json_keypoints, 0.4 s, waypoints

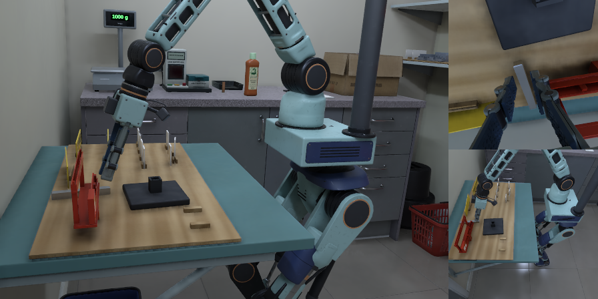R 585 136 71, 33 5 -94, -14 99 0, 26. Base. Camera 583 1109 380, -27 -93 -26, -96 27 5
{"arm": {"points": [545.6, 130.5, 184.4, 588.0, 113.5, 71.1, 581.7, 159.1, 71.2]}, "base": [0.0, 0.0, 0.000]}

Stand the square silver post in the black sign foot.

{"arm": {"points": [549.6, 127.6, 149.5, 592.4, 110.7, 36.3, 586.1, 156.3, 36.5]}}
